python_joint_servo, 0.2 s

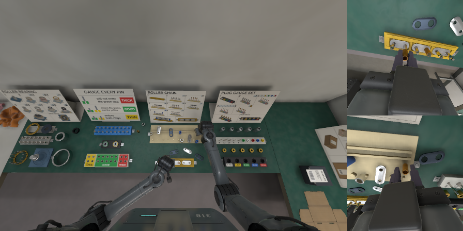R joints 0 -1 -7 80 7 -80 -15, 416 -204 43, 0 0 -100, 26 -97 0, 29. L joints -13 16 -56 106 25 -86 33, 202 42 89, 0 1 -100, 0 -100 -1, 16. Torso joints 643. Base. Head 0 69. Camera 216 0 950, 36 0 -93, 0 -100 0
right.servo_j([-0.007, -0.020, -0.115, 1.397, 0.121, -1.393, -0.270])
right.gripper.move(0.029)
left.servo_j([-0.219, 0.287, -0.971, 1.852, 0.432, -1.494, 0.570])
left.gripper.move(0.016)
torso.move(0.643)
base.move(0.000, 0.000, 0.000)
head.move(0.000, 1.198)

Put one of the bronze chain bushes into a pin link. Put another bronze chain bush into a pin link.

right.servo_j([-0.001, -0.022, -0.112, 1.379, 0.119, -1.381, -0.270])
right.gripper.move(0.010)
left.servo_j([-0.247, 0.264, -0.934, 1.815, 0.415, -1.447, 0.548])
left.gripper.move(0.009)
